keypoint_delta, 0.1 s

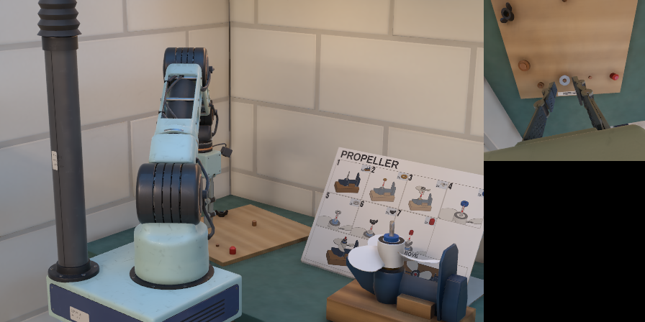R -106 674 1906, 0 100 -1, 77 0 -63, 40. Base. Camera 744, 0 26 96, 100 0 0

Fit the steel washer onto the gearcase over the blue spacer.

R500509500 B500500500
